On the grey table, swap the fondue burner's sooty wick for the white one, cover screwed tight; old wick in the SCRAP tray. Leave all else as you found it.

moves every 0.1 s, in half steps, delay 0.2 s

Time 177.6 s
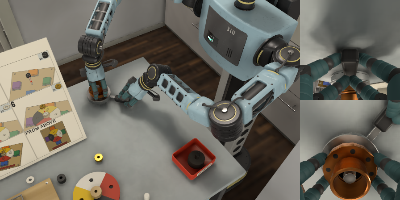C550 R450727455500600500538500408060t519462631i519538631m481538631r481463631e478651523 L477732447441579517473500404017t519517630i519483630m481494630r481505630e556675379

Rt500497500i500504500m500504500r500496500
Rt500494500i500507500m500507500r500493500
Rt499493500i500507500m500507500r500492500
Rt499495500i500505500m500505500r500495500
Rt499499500i500502500m500501500
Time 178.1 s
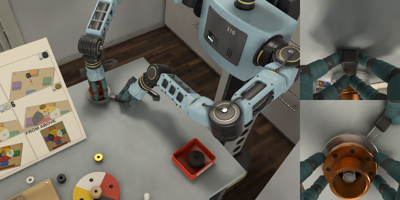C550 R450727455500600500538500408071t519456631i519543631m481543631r481457631e478651523 L477732447441579517473500404017t519517630i519483630m481494630r481505630e556675379

Rt500501500
hold
R502498499500488500500
R502498499500464500500
R503500500500434500500
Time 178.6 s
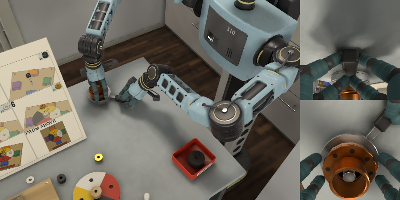C550 R450727455500600500539500408076t519454631i519546631m481546631r481454631e478651523 L477732447441579517473500404017t519516630i519483630m481494630r481505630e556675379

R503500500500406500500
R503500500501388502500e500502497
R503498500500380503500
R503498500498376501500
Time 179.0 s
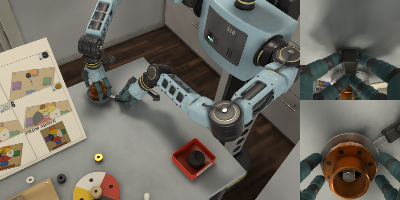C550 R450727455500600500576500435076t519454631i519546631m481546631r481454631e477652523 L477732447441579517473500404017t519516630i519483630m481494630r481505630e556675379

R503498500500374500500
R501498502500374500500
R501498502500374500500
R503500500500374500500
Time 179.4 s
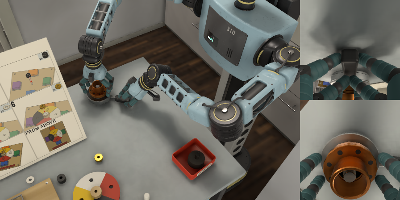C550 R450727455500600500600500501076t519454631i519546631m481546631r481454631e477653524 L477732447441579517473500404017t519516630i519483630m481494630r481505630e556675379

R503500500501374502500
R503500500501382502500e499502493
R503498500500398500500
R504498499500426500500
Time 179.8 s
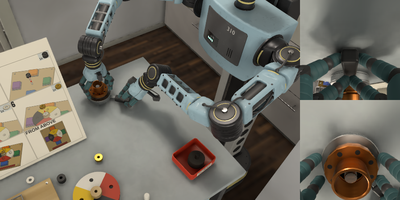C550 R450727455500600500575500566076t519454631i519546631m481546631r481454631e477654524 L477732447441579517473500404017t519516630i519483630m481494630r481505630e556675379

R503498500498456501500
hold
hold
hold
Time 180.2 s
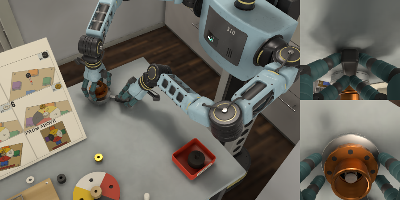C550 R450727455500600500549500587076t519454631i519546631m481546631r481454631e477654524 L477732447441579517473500404017t519516630i519483630m481494630r481505630e556675379

hold
Rt500506500i500495500m500496500r500504500
R504500502
Rt500506500i500495500m500496500r500504500
Rt500505500i500495500m500496500r500505500
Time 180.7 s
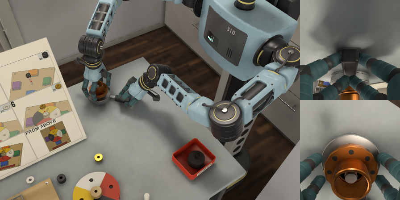C550 R450727455500600500549500587069t519458631i519543631m481544631r481456631e477654525 L477732447441579517473500404017t519516630i519483630m481494630r481505630e556675379

R504498502t500505500i500495500m500496500r500505500
Rt500500501i500499500m500496500
Rm500501500r500505500
Rt500507499i500490499m500491499r500509499
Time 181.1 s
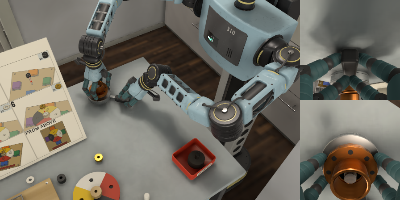C550 R450727455500600500549500587065t519460631i519541631m481541631r481460631e477654525 L477732447441579517473500404017t519516630i519483630m481494630r481505630e556675379

Rt500520496i500471495m500472495r500527495
Rt500531491i500455486m500456486r500543486
Rt500532491i500452483m500453483r500546483
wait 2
R504498499500544500500
R504498499500582500500
